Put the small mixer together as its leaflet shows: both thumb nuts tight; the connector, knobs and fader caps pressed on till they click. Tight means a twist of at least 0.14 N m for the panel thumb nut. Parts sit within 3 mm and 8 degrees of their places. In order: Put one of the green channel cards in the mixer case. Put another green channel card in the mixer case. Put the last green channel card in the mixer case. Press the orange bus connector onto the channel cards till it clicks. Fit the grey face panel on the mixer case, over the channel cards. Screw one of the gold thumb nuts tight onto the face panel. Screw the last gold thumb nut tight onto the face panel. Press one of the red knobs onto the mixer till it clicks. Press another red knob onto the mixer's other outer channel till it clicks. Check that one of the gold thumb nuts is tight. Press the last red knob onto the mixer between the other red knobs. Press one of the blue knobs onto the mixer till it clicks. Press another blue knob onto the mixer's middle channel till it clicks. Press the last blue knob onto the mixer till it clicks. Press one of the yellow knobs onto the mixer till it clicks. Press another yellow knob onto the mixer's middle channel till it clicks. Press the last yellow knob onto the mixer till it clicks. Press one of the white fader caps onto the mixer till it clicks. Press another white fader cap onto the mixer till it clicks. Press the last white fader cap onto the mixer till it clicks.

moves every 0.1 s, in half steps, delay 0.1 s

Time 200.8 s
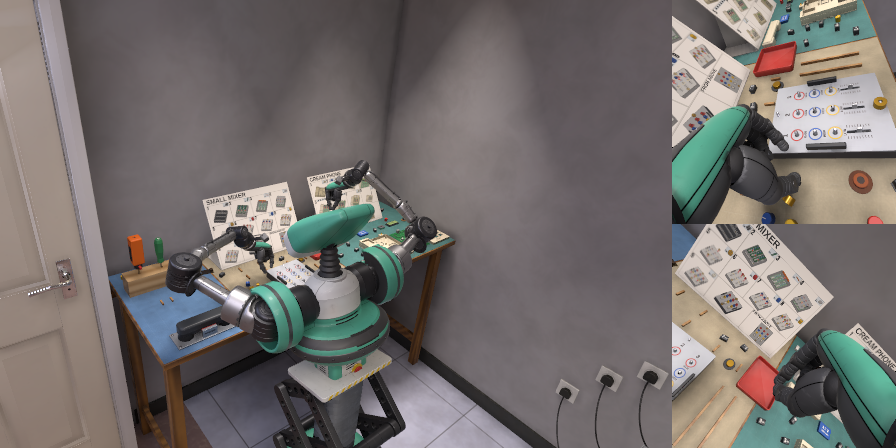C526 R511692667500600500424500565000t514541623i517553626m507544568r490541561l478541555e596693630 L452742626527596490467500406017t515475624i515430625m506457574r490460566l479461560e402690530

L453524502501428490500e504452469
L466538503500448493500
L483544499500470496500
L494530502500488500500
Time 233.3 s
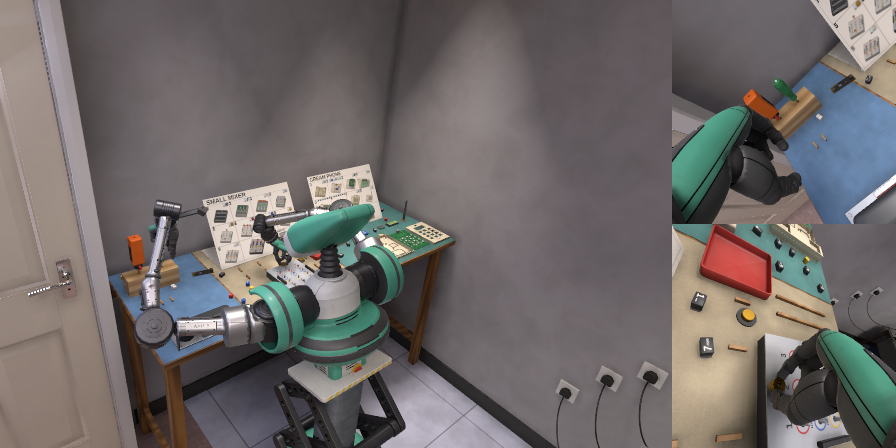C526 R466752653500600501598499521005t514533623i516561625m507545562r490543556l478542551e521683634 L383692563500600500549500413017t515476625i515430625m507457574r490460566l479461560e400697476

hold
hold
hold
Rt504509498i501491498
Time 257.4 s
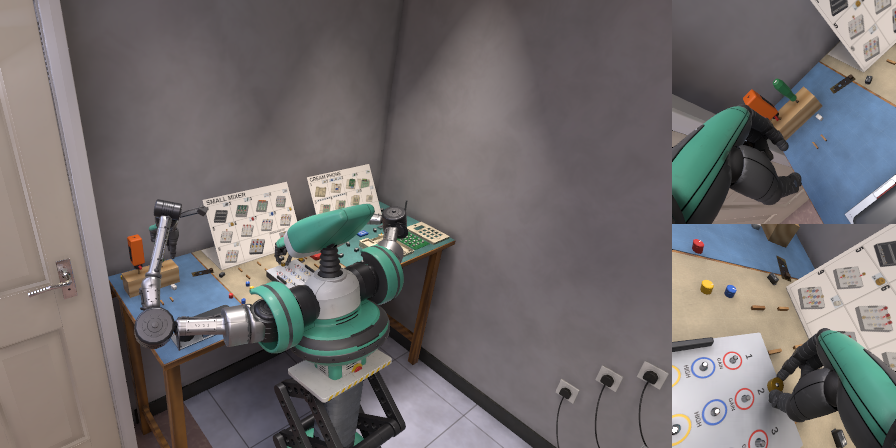C526 R465753654500600500401500517005t515532625i516560625m507545563r490542556l478541551e572689641 L383692563500600500549500413017t515476625i515430625m507457574r490460566l479461560e400696476

R498494497497592499500
R498496497498600501500
R498496497499608498500
R498498497499616498500t504513496i501491497r500501500e406474506
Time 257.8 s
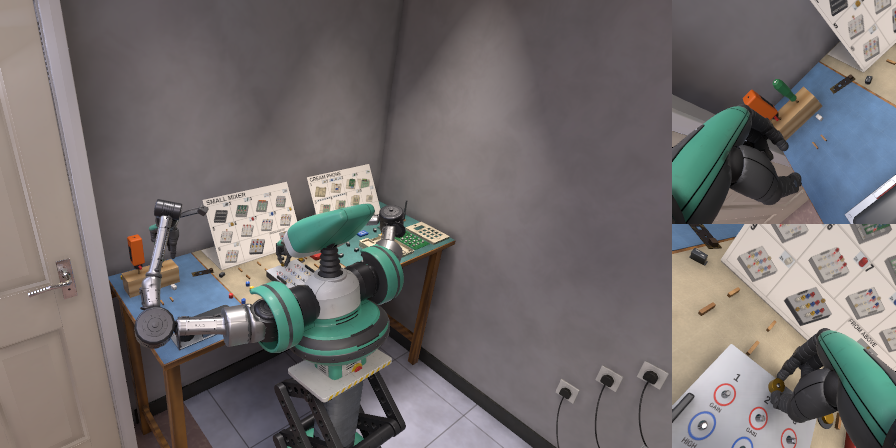C526 R466753654500600499432500573005t513533625i516560625m507545562r490542556l478542551e568688642 L384692563500600500549500413017t515476625i515430625m507457574r490460566l479461560e400696476

R498498497498620497500
R499498498498622497500e381484496
R499500498498624497500
R499500498498624497500e390506485
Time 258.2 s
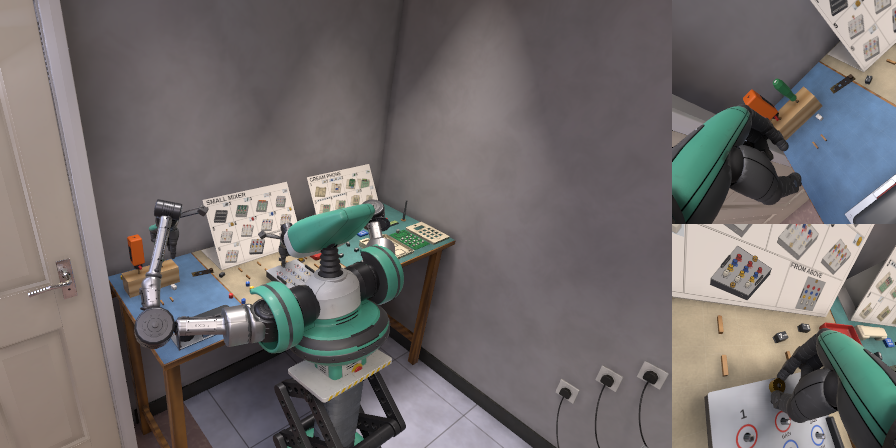C526 R466753654499600500508500600005t513533624i515561625m507545562r490543556l478542551e550685642 L384692563500600500549500413017t515476625i515430625m507457574r490460566l479461560e400696476

R499502498498622497500e398504478
R499502498495620496500e404492469
R499502498495616496500t506512496e415486464
R499502498496604498500e429484465
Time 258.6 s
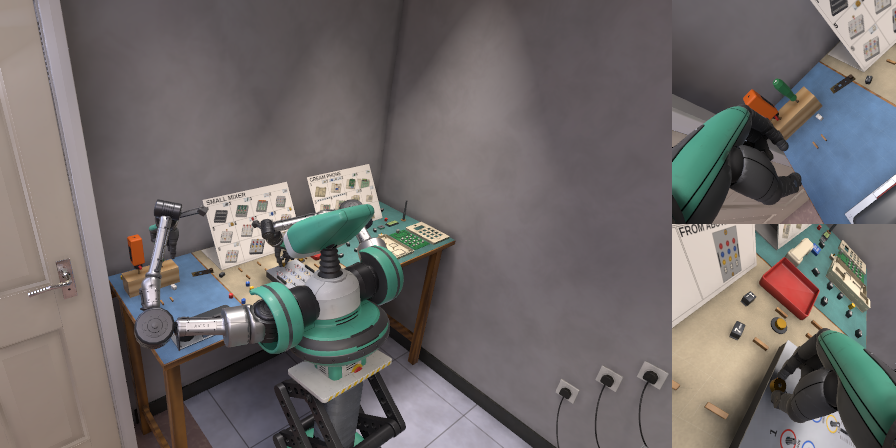C526 R466752653499600501579500561005t513533624i515561625m507545562r490543556l478542551e530685638 L384692563500600500549500413017t515476625i515430625m507457574r490460566l479461560e400697476

R499502498498578497500
R499502498496550498500
R500502500497524499500
hold
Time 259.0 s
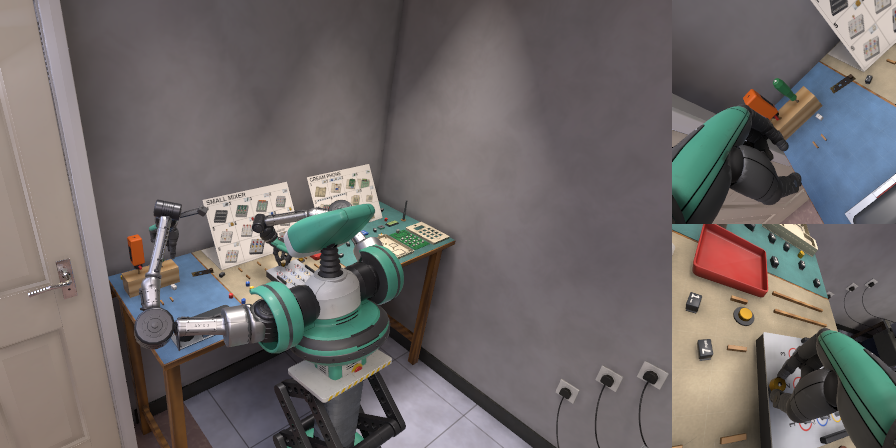C526 R465752653500600501598500518004t514534624i515562625m507545562r490543556l478542551e520684633 L383692563500600500549500413017t515476625i515430625m507457574r490460566l479461560e400696476

R502502499497502499500
hold
R500502500t504510497
Rt502505499i501496499
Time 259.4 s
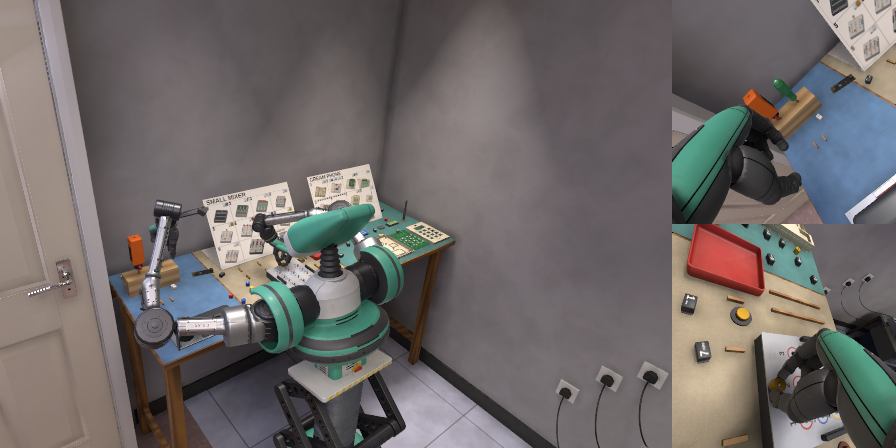C526 R465752653500600501599500516004t514534624i515561625m507545562r490543556l478542551e520684633 L383692563500600500549500413017t515476625i515430625m507457574r490460566l479461560e400696476

Rt500499500i500501500
Ri500501500
Rt501499500i500502500
Rt501498500i500502500
Rt500496500i500504500
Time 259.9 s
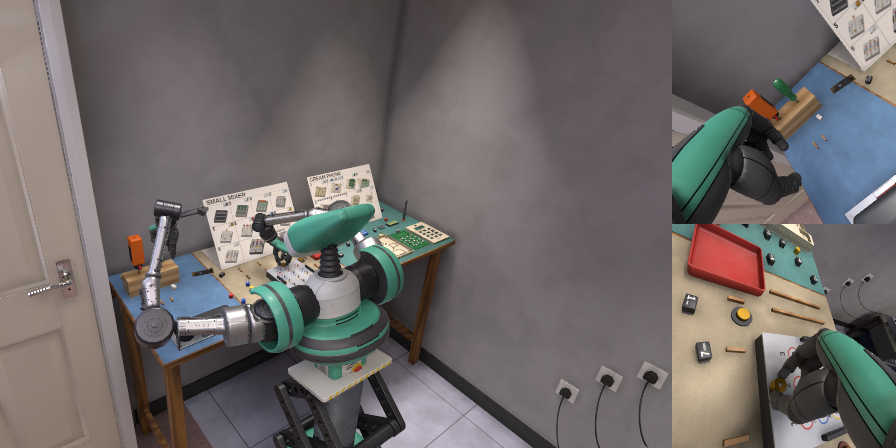C526 R465752653500600501599500516007t514532624i515563625m507545562r490543556l478542551e519684633 L383692563500600500549500413017t515476625i515430625m507457574r490460566l479461560e400696476

Rt500497500i500504500
Ri500505501
Ri499504501
Ri499505501
R502502499500488500500
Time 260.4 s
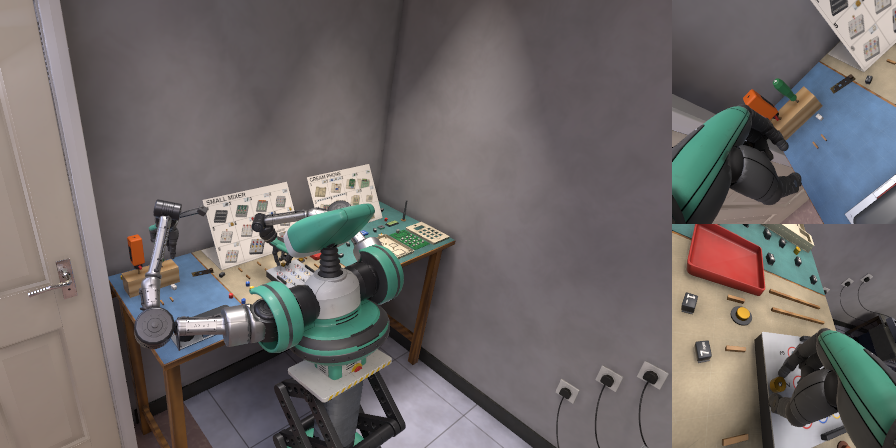C526 R465752653500600500599500516011t514529624i516565625m507545562r490543556l478542551e519684633 L383692563500600500549500413017t515476625i515430625m507457574r490460566l479461560e400696476

R502502499500474500500
R502502499500444500500e521474503
R500500500501416502500
R500500500501394502500
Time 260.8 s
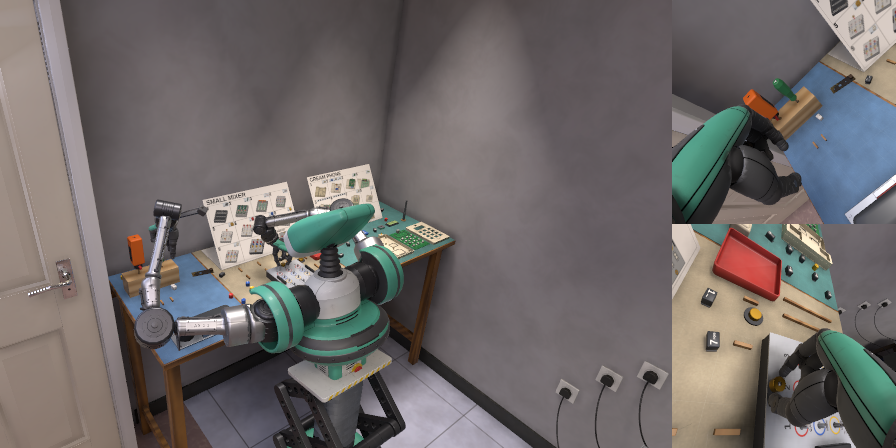C526 R465752653501600500591499541013t514529624i515568625m507545562r490543556l478542551e521682634 L383692563500600500549500413017t515476625i515430625m507457574r490460566l479461560e400696476

R500500500501384502500e572468515
R500500500503378501500
R499498498503378501500i500499500e591480515
R499496498503380501500
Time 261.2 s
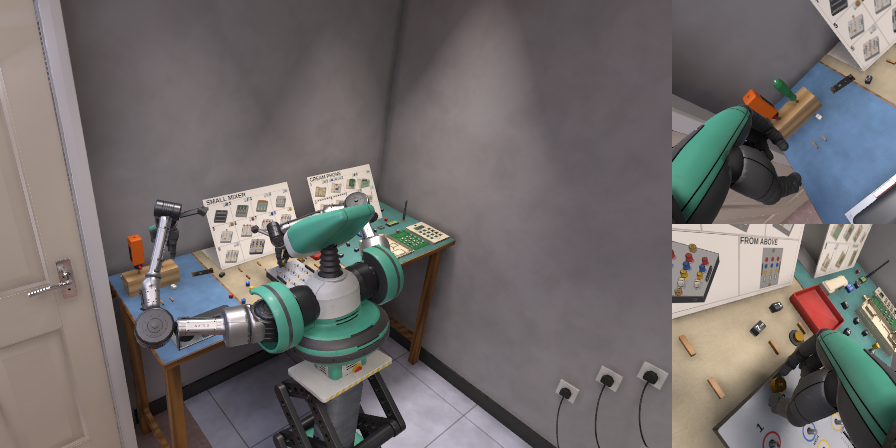C526 R466753653501600500534499594013t514529624i515569626m507545562r490543556l478542551e534676636 L383692563500600500549500413017t515476625i515430625m507457574r490460566l479461560e400696476

R500496500501380502500t500499500i500498500m500499502r500499502l500499501
R501496502502380503500i500498500m500499506r500497503l500499504
R501496502502382503500m499500507r500498506l500499503
R502496503502390503500t501499500m499500506r500499505l501499505
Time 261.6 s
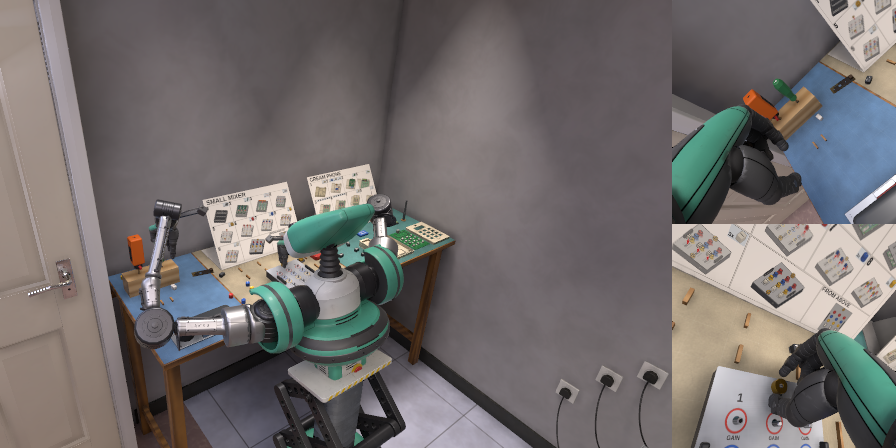C526 R465753653501600500452500588013t514528624i515567626m507544566r490541559l478540553e556677640 L383692563500600500549500413017t515476625i515430625m507457574r490460566l479461560e400696476

R502498503502402503500m500501504r500499504l501500503
R500496504502410503500m500500502r500499503l500500503
R499496506501416502500m500500502r500500502l500500502
R498498508501418502500m500500502r500500502e514546510
